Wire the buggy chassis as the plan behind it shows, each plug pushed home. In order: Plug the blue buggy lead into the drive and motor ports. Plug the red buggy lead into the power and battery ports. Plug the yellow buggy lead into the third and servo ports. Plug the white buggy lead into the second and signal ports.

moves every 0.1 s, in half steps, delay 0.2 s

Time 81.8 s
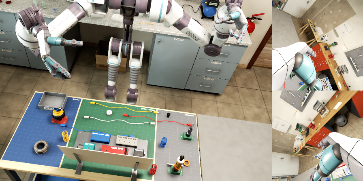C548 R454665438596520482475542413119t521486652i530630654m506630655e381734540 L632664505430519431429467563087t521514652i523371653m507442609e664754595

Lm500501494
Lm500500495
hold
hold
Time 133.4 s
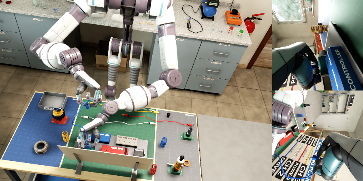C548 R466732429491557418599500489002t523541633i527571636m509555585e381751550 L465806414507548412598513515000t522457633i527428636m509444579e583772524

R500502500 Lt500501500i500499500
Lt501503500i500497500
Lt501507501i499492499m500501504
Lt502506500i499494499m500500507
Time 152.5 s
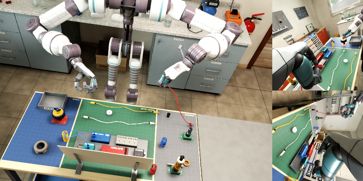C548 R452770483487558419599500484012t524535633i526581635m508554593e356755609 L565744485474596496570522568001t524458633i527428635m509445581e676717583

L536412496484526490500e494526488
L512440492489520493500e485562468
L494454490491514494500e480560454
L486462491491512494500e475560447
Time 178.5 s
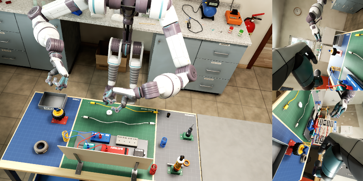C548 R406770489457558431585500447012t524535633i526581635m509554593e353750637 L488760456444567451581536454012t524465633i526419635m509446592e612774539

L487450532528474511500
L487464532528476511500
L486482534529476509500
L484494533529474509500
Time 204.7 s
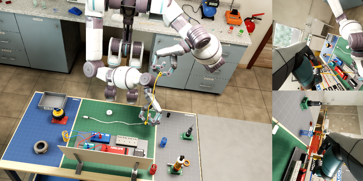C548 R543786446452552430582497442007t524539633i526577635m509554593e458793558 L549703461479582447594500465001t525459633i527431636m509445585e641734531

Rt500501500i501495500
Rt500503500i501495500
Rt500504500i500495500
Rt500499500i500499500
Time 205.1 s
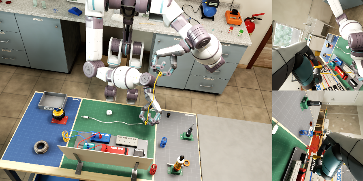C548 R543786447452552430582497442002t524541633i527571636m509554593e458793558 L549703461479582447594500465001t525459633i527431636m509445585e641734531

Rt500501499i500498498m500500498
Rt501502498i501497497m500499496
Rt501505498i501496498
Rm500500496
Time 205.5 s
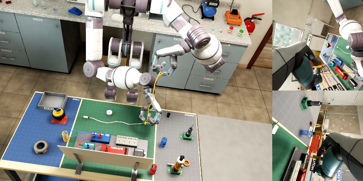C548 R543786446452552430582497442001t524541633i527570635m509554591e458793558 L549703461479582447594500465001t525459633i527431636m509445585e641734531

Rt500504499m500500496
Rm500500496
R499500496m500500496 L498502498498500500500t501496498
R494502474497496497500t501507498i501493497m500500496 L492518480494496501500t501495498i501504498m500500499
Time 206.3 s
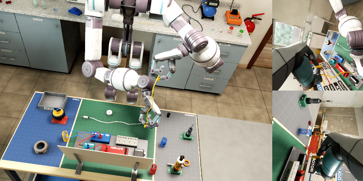C548 R542787440456551426584494446000t524543633i527570635m509554582e456792556 L547708455481579442595499468000t525458633i527431636m509445583e640736531

R471512393490476491500 L468574423476482505500t501493497i501507496e470562514
R476524408492480492500 L468574423476484507500t501492497i501508496m500499498
R480536428495486495500 L470572425476484507500t501491496i502509495
R486544454497490497500 L474562435478484505500t501491497
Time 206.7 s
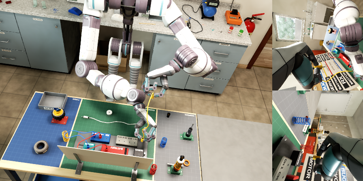C548 R537789417471548417591487460000t524543633i527570635m509555579e447785548 L540723438486569429598499480000t525458633i527431636m509444580e635747533

R490538473 L481548450483488502500
R494526488 L490526473489494502500
hold
Lt501493497i501508496
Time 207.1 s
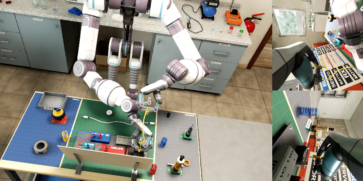C548 R535798408476547415592484465000t524543633i527570635m509555579e444782544 L536735425491559420599500489000t524458633i528431636m509444579e628758535

Lt501496498i500505497
Lt501497499
Lt501496499i501504498
Lm500500501
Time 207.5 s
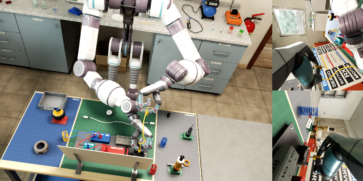C548 R535798408476547415593484466000t524543633i527570635m509555579e444782544 L536735425491558419599500489000t524458633i527431636m509444579e628759536

R500500498502500500500
R501504496505500503500
R501508494507500504500
R501510496
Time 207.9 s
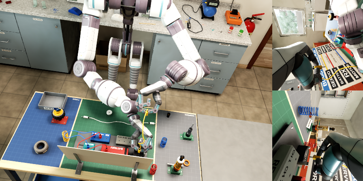C548 R535798408476547415593485465000t524543633i527570635m509555579e444782544 L536735425491558419599500489001t525458633i527431636m509444580e628759536

R500508498
R500506500
R500508500
R500512500
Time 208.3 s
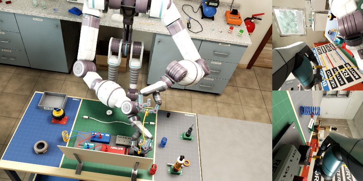C548 R535800407475549417593487465000t524543633i527570635m509555579e445780542 L536735425491558419599500489001t525458633i527431636m509444580e628759536

R500512500
R500512500
hold
hold
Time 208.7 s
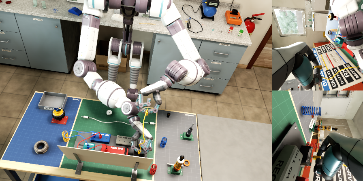C548 R535801407476549417593487465000t523543633i527570635m509555579e445781543 L536735425491558419599500489001t525458633i527431636m509444580e628759536

hold
Rt503510496i502489495
Rt504518492i503482490m500500501
Rt505524487i505477485
R498502500
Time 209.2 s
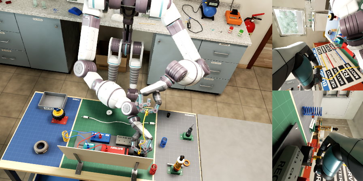C548 R535802407476550417593487465000t523543633i527570636m509555579e445781543 L536735425491558419599500489001t525458633i527431636m509444580e628759536

Rt505525486i504476483m500500499
hold
hold
hold
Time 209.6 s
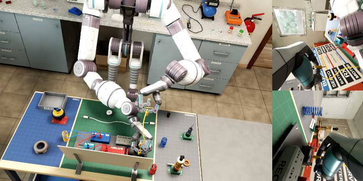C548 R535802407476550417593487465000t523543633i527570636m509555580e445781543 L536735425491558419599500489001t525458633i527431636m509444580e628759536

R500508498
R500514498
R500518500
R498522500
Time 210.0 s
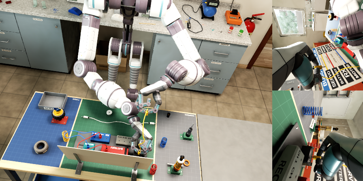C548 R535802407476549417593487465000t523543633i527570636m509555579e445781543 L536735425491558419599500489001t525458633i527431636m509444580e628759536

R498526498
R498526498
hold
hold
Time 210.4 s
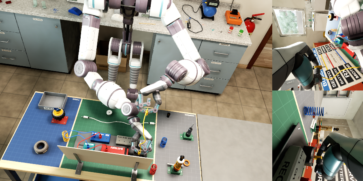C548 R535804407476549416593487465000t521544632i527570636m509555579e446782544 L535735426491558419599500489001t525458633i527431636m509444580e628759536

R500516498
hold
Rt507522489i505477485 L501500496
R500510500t506518491i504480487m500501499
R500504500t505513495i503486492
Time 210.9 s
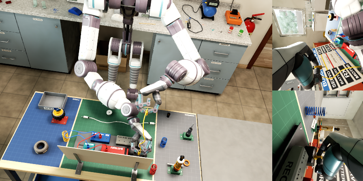C548 R535805407476549416593487465000t520544632i527570636m509555579e446782544 L535735426491558419599500489001t525458633i527431636m509444580e628759536

R500502500t502504498i501495497m500499500
Rt499500500i499500500m500499501
Rt499499500i499501500
hold
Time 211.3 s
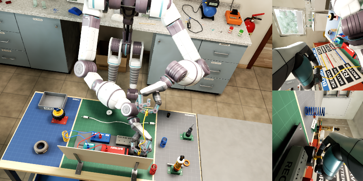C548 R535805408476550417593487465000t521544632i528570636m509555578e446782544 L536735425491558419599500489001t525458633i527431636m509444580e628759536

Rt501499500i500501500
Rt501497499i500503499
Rt502492501i499508499m500499504
Rt503493501i499508499m500500507
Rt502497501i499504500m500500507
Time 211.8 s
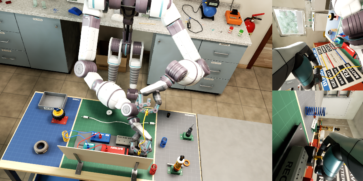C548 R535805408475549417593487465002t520541632i527573636m509555579e446782544 L536735425491558419599500489001t525458633i527431636m509444580e628759536

R501500504t502501500m500500508
R509496523t501502500i500499500m500500507e494506509
R517486543t501502500e492514517
R523466563m500500502e493518523
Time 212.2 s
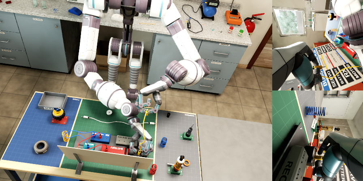C548 R535805408475549417593487465011t523536633i526579636m509554588e446782544 L536735425491558419599500489001t525458633i527431636m509444580e628759536

R522446573t501498500i500502499e488518524
R498432571500502500500t500498500e473512520
R467432564502504502500i500502500e455506518
R437434553503506503500e437498516
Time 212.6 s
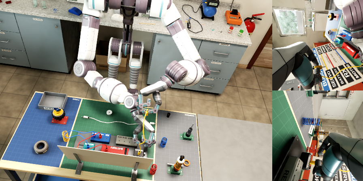C548 R540796421476549416593487465010t524537633i526580635m509554592e442786549 L536735425491558419599500489001t525458633i527431636m509444580e628759536

R418438545504506501500
R409444541504506501500
R407450540503506503500 L498506502500498500500
R404454542503506503500 L491526502498496502500
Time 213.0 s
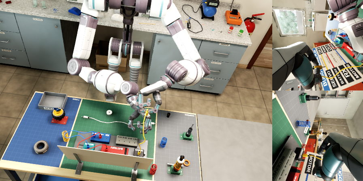C548 R526782432473551418592488462012t524536633i526581635m509554592e427785553 L535735425491558419599500489001t525458633i527431636m509444580e628759536

R400460543504506501500 L481554504498492502500
R400470545504506501500 L468584507497490503500t502495498
R396476544503506503500 L461598508497488505500e468568542
R396484544503506503500 L459610509497486505500
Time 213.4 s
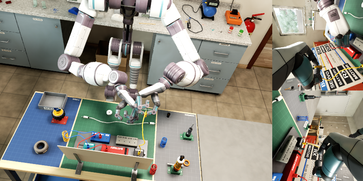C548 R509774441470552420591490459012t524536633i526581635m509554592e414783557 L534740425493557418600501492001t525458633i527431636m509444580e627762538

R394488543503506503500 L459610509495484505500i501506497m500500499
R395492546504506501500 L459608509495484505500t501494498
R395498548504506501500 L459612509497486505500t501493497i501507496e442574558
R395500546503506503500 L457614509497486505500t501492497i501508496
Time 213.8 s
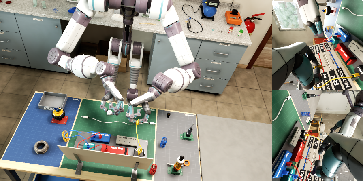C548 R485770451466553422589492456012t524536633i526581635m509554592e392778570 L525765427499555416600505503000t525458633i527431636m509444579e617780550

R395500546503506503500 L459612509495486505500t501491496
R395500546504506501500 L467602509495488503500
R395500546504506501500 L476592507497490503500i502509495
R397500546503506503500 L487574503
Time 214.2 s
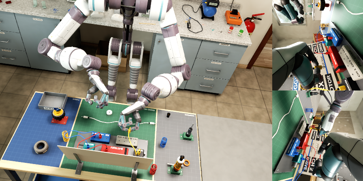C548 R463770461463554425588494452012t524536633i526581635m509554592e374770585 L516788429505553415599510512000t525458633i527431636m509444579e605793562

R397500546503506503500 L496556501
R397500546504504501500e422414581 L500530500t501493497i501507496e493508513
R399500547504504501500e424402581 Lt501496498i501505497
R397502546503506503500 L500502500t501496499i501504498
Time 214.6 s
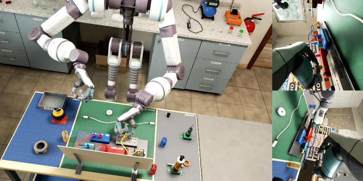C548 R441770471459556428586496449012t524536633i526581635m509554592e357755603 L514801430507552415598511515000t525458633i528431636m509444579e601797567

R397502546503506503500
R397502546504504501500 Li500504498m500500501
R400500545504504501500
R413500538
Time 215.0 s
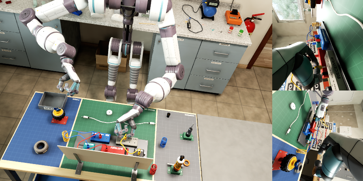C548 R419770481456557430584498446012t524536633i526581635m509554592e344731620 L514802430507552415598511515001t525458633i528431636m509444579e601797567

R434500528502504500500
R463500516
hold
hold
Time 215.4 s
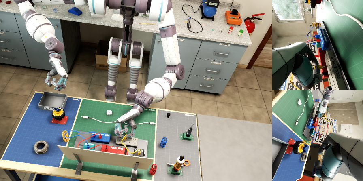C548 R402770489455558432583499444012t524536633i526581635m509554592e338706627 L514802430507552415598511515001t525458633i527431636m509444580e601797567

hold
hold
hold
hold
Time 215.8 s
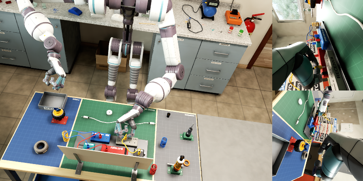C548 R402770489454558432583499444012t524536633i526581635m509554592e338706627 L514802430508552415598511515001t525458633i527431636m509444580e601797567

L498500500
hold
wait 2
L497504497507500495500
L495508495512500492500
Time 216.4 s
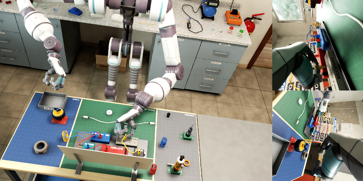C548 R402770489454558432583499444012t524536633i526581635m509554593e338706627 L514802430508552415598511515001t525458633i527431636m509444580e600797567

L495506495i501505497
L498508500i501504498
L500508502502500500500
L500508500
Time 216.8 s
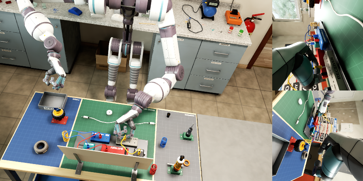C548 R402770489454558432583499444012t524536633i526581635m509554593e338706627 L513803429509556418599507516001t525458633i527431636m509444580e599796564

L500512500
L500514500
L500512500
Li501505497
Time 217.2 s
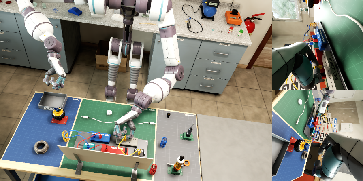C548 R402770489454558432583499444012t524536633i526581635m509554592e338706627 L513805429509557418598507516001t525458633i527431636m509444580e599796564

Lt501494498i501506497m500500499
Li501507497
Lt502493497i501508496
Lt502492497
